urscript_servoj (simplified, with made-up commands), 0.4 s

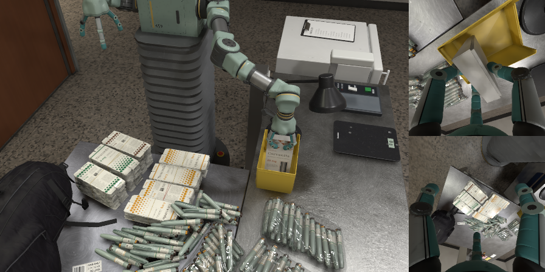R joints 122 32 -86 99 -108 133 113, 429 -139 1329, 0 0 -100, 0 100 0, 142, tips 0 -82 147, 71 41 147, -71 41 147. L joints 90 13 108 59 52 89 84, 503 572 983, -4 1 -100, -100 -1 4, 33, tips 0 30 146, 18 -13 144, -18 -13 144. Torso joints 478. Camera 1561 576 1995, -70 -21 -68, -25 97 -3
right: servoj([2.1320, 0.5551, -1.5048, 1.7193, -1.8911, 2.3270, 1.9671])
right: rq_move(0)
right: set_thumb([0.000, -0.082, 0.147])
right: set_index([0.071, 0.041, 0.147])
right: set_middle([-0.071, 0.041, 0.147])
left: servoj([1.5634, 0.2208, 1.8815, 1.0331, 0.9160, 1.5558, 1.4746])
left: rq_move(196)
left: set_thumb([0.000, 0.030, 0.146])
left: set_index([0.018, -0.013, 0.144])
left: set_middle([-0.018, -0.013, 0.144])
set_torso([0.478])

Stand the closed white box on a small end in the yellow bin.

left: servoj([1.5503, 0.2216, 1.8843, 1.0282, 0.9317, 1.5456, 1.4792])
left: rq_move(223)
left: set_thumb([0.000, 0.019, 0.143])
left: set_index([0.013, -0.007, 0.141])
left: set_middle([-0.012, -0.007, 0.141])
